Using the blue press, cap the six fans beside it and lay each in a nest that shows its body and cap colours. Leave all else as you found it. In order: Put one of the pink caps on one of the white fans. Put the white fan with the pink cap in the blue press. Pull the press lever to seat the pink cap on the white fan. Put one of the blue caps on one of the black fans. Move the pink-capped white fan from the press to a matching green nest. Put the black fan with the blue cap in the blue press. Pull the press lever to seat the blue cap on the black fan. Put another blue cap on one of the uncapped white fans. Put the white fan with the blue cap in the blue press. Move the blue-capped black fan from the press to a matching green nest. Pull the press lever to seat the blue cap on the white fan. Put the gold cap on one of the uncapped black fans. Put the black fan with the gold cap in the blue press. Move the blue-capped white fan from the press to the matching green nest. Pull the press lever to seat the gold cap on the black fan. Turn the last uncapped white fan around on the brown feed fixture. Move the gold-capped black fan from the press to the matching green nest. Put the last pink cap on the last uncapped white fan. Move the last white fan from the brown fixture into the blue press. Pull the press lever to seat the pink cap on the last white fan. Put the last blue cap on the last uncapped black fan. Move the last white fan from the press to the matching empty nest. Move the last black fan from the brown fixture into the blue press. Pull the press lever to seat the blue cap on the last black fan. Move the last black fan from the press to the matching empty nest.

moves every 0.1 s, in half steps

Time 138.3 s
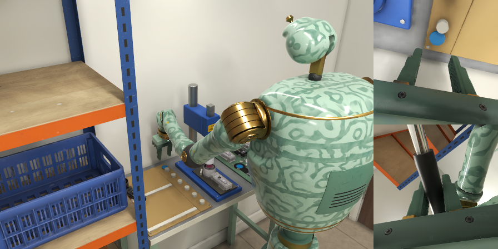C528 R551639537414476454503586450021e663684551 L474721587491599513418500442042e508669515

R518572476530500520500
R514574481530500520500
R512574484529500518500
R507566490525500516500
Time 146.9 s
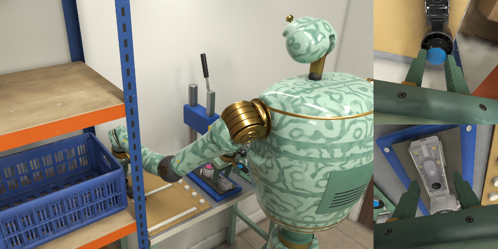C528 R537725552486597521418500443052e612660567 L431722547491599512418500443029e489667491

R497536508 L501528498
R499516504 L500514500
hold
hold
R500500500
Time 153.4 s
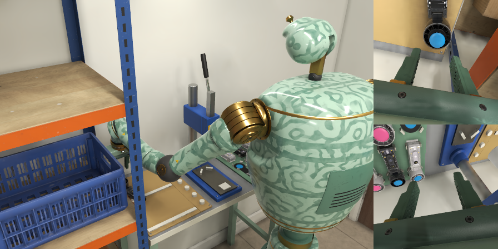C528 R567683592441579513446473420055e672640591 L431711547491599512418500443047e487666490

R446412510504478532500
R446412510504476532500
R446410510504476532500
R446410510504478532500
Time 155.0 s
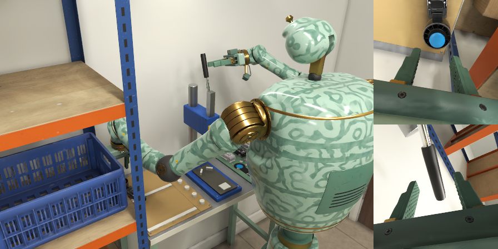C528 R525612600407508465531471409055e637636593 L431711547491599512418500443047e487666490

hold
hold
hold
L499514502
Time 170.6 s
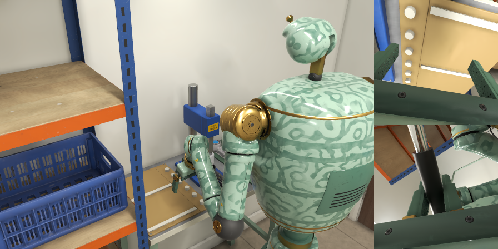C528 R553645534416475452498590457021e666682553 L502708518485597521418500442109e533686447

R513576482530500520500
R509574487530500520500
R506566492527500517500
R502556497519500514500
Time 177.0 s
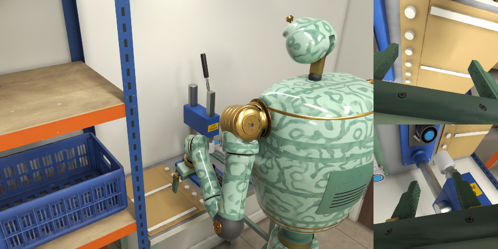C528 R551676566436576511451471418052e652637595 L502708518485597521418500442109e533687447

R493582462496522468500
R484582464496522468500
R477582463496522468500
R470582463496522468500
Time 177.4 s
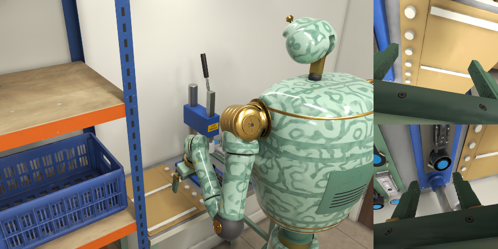C528 R547693559458589518433483428052e634642590 L502708518485597521418500442109e533687447

R464580464497522470500
R462578464497522470500
R462574467496522472500
R470556473498516479500
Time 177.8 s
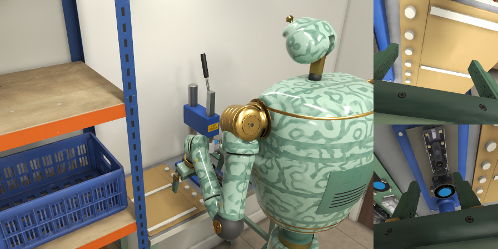C528 R539710552481596521420497440052e613647579 L502708518485597521418500442109e533687447

R481536481499510487500
R491516491499504494500
hold
hold
hold
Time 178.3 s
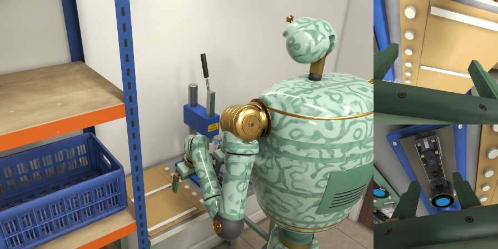C528 R537713550485597521418500442052e608649574 L502708518485597521418500442109e533687447

R499516504
R498534506
R497552508
R496560509
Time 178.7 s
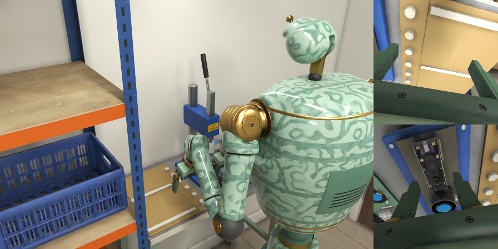C528 R537720551485597521418500442052e609652572 L502708518485597521418500442109e533687447

R496552509
R495534506
R498516503
hold
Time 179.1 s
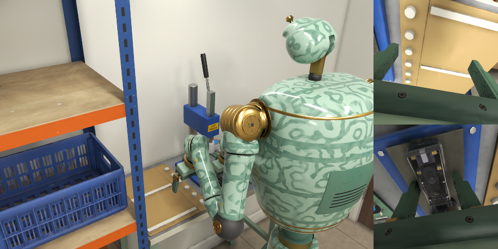C528 R536728553485597521418500442052e609656569 L502708518485597521418500442109e533687447

hold
R500500500500500500478
hold
hold
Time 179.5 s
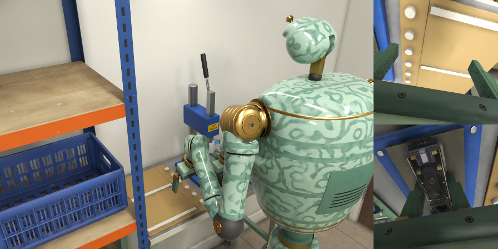C528 R536728553485597521418500442034e609656569 L502708518485597521418500442109e533687447

hold
R501496498
R504484495500500500494
R511470495
R531464508
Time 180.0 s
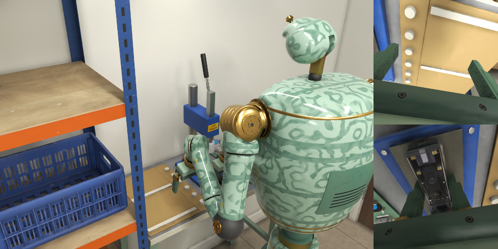C528 R537725552485597521418500442035e609655571 L502709518485597521418500442109e533687447

R554468525
R574484544
R583500559e581490552
R586510563e587490547
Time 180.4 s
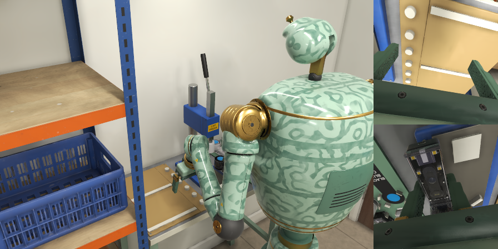C528 R551721560485597521418500442035e623653581 L502708518485597521418500442109e533687447

R587510564e589490541
R585510560500502500500e591490532
R577508557e585490525
R561506542e565490516
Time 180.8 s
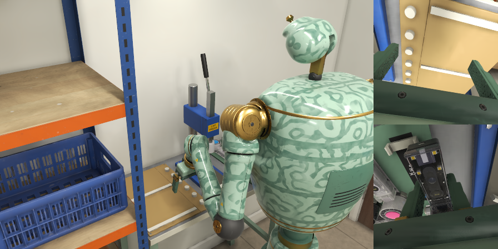C528 R568724573485597521418499443035e642651588 L502708518485597521418500442109e533686447

R540504527
R518502513
hold
hold
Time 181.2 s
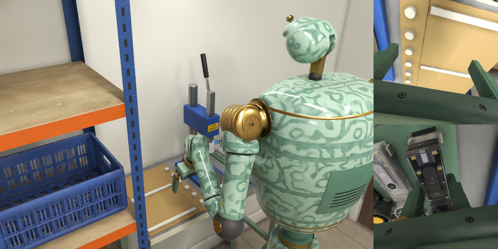C528 R574724577485597521418500443035e647650589 L502708518485597521418500442109e533686447

R500498500
R500500500
R502510501
R502520501
R500526500
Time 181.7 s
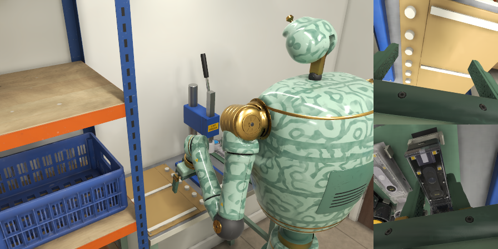C528 R574727577485597521418500443035e647651588 L502708518485597521418500442109e533686447

R501528498
R500526500
R501522498
R500512500502500501500
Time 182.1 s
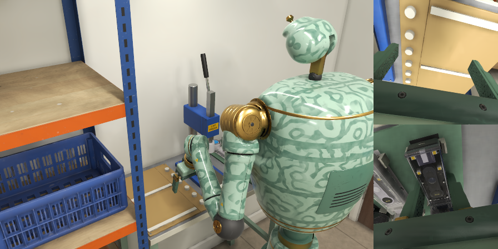C528 R574733577485597521418500443035e647654586 L502708518485597521418500442109e533686447

R500504500502500501517
hold
hold
hold
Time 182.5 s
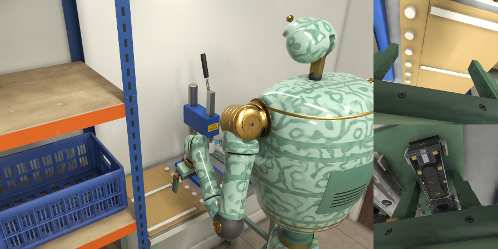C528 R574733577485596522418500443052e647654586 L502708518485597521418500442109e533686447

R501496498
R502482497
R504462495500500500540
R509434494500500500540
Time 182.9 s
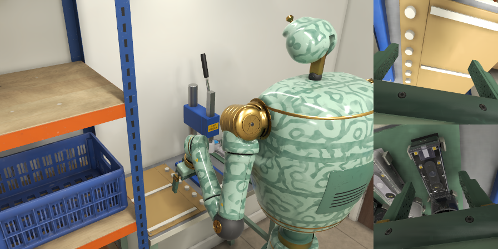C528 R575728576485596522418500443085e648653587 L502708518485597521418500442109e533686447

R519412491500500500540e517452527
R537404490505500504500e532446528
R555406493509500504500
R564412494511500505500
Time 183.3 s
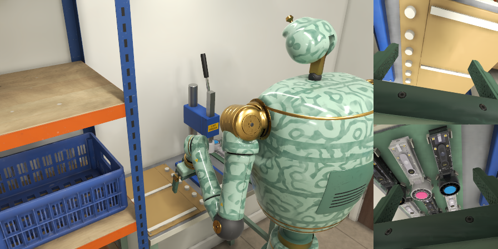C528 R583708575482595526418500443109e655643593 L502708518485597521418500442109e533687447

R562420496511500505500
R550438497509500504500
R531460498505500504500
R516480499
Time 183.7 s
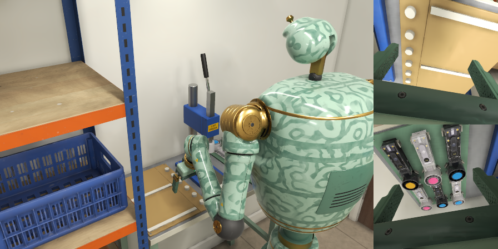C528 R592696574478593530418499443109e666635594 L502708518485597521418500442109e533687447

hold
hold
hold
hold
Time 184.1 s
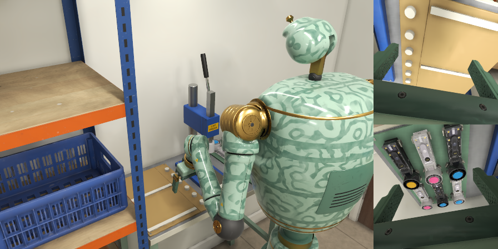C528 R592696574478593530418500443109e666635594 L502708518485597521418500442109e533687447

hold
hold
hold
hold
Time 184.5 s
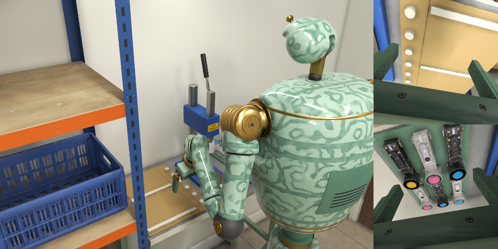C528 R592696574478593530418500443109e666635594 L502708518485597521418500442109e533687447

done
